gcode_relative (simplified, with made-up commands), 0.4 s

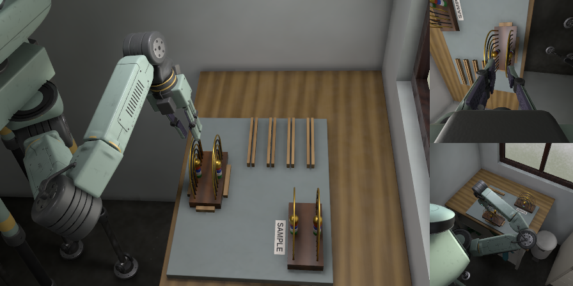R 525 155 211, 23 7 -97, -92 -31 -24, 24. Base. Camera 1046 -574 1126, -36 57 -74, 90 43 -10

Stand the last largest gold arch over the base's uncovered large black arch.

G91 G1 X30.5 Y11.3 Z47.7 A0.1 B-0.1 C0.0 S80.2
